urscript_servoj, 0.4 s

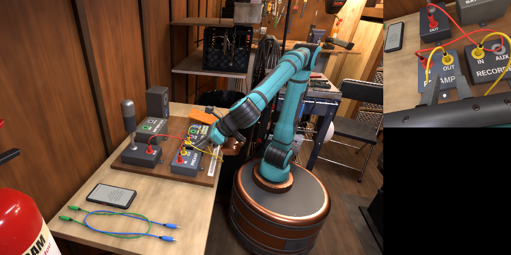R joints -85 -4 109 -45 58 -100, 246 615 108, 62 30 -72, 42 -91 -2, 28. Camera -136 1185 596, 51 -70 -51, -80 -60 2
servoj([-1.4867, -0.0620, 1.9070, -0.7814, 1.0094, -1.7424])
rq_move(190)

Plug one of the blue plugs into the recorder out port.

servoj([-1.4791, 0.1478, 1.5503, -0.1610, 1.4012, -1.8448])
